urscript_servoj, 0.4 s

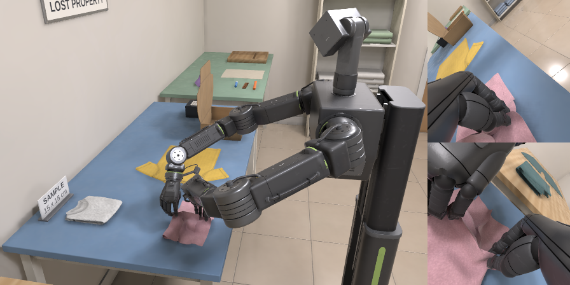R joints 70 5 -93 45 114 -51 -64, 576 54 40, 0 0 -100, 1 100 0, 0, tips 13 32 105, 18 43 106, 1 41 105, -11 38 102, -23 39 92. L joints 73 38 -103 94 102 -38 -47, 461 57 40, 0 0 -100, 1 100 0, 0, tips 13 -32 105, 18 -42 106, 2 -41 106, -11 -38 102, -23 -40 92. Torso joints 754. Base. Camera 247 1091 821, 16 -89 -42, -98 -17 -1
servoj([1.2291, 0.0864, -1.6265, 0.7817, 1.9890, -0.8934, -1.1223]) # right
rq_move(255) # right
set_thumb([0.013, 0.032, 0.105]) # right
set_index([0.018, 0.043, 0.106]) # right
set_middle([0.001, 0.041, 0.105]) # right
set_ring([-0.011, 0.038, 0.102]) # right
set_little([-0.023, 0.039, 0.092]) # right
servoj([1.2741, 0.6562, -1.7913, 1.6446, 1.7773, -0.6697, -0.8193]) # left
rq_move(255) # left
set_thumb([0.013, -0.032, 0.105]) # left
set_index([0.018, -0.042, 0.106]) # left
set_middle([0.002, -0.041, 0.106]) # left
set_ring([-0.011, -0.038, 0.102]) # left
set_little([-0.023, -0.040, 0.092]) # left
set_torso([0.754])
set_base([0.000, 0.000, 0.0000])

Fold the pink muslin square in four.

servoj([1.3059, 0.1458, -1.6231, 0.9225, 1.9625, -0.9162, -1.0039]) # right
rq_move(254) # right
set_thumb([0.018, 0.067, 0.083]) # right
set_index([0.015, 0.020, 0.093]) # right
set_middle([0.005, 0.031, 0.099]) # right
set_little([-0.023, 0.040, 0.092]) # right
servoj([1.3511, 0.6958, -1.7677, 1.7277, 1.7831, -0.7272, -0.7504]) # left
set_thumb([0.018, -0.072, 0.082]) # left
set_index([0.015, -0.020, 0.094]) # left
set_middle([0.005, -0.028, 0.099]) # left
set_ring([-0.010, -0.039, 0.102]) # left
set_base([0.000, 0.000, -0.0001])
